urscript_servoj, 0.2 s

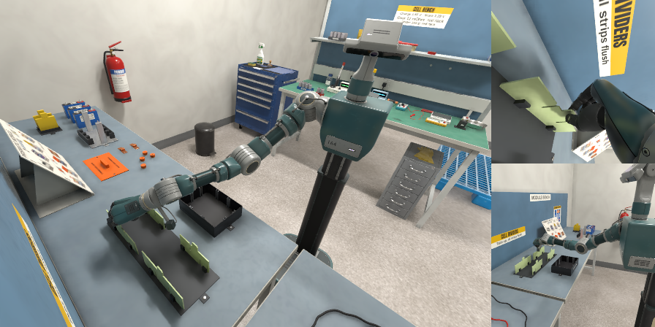R joints 52 19 0 39 -28 -41 3, 755 -494 87, 7 -65 -76, 97 -14 22, 0, tips 14 41 125, 16 56 126, 6 43 74, -10 40 66, -22 39 60. Torso joints 766. Base. Camera 962 123 720, -70 -44 -56, -58 81 8
servoj([0.9002, 0.3341, -0.0022, 0.6818, -0.4914, -0.7150, 0.0457])
rq_move(255)
set_thumb([0.014, 0.041, 0.125])
set_index([0.016, 0.056, 0.126])
set_middle([0.006, 0.043, 0.074])
set_ring([-0.010, 0.040, 0.066])
set_little([-0.022, 0.039, 0.060])
set_torso([0.766])
set_base([0.000, 0.000, 0.0000])

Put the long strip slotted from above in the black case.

set_thumb([0.018, 0.068, 0.112])
set_index([0.021, 0.030, 0.113])
set_middle([0.006, 0.043, 0.071])
set_ring([-0.010, 0.040, 0.063])
set_little([-0.021, 0.039, 0.057])
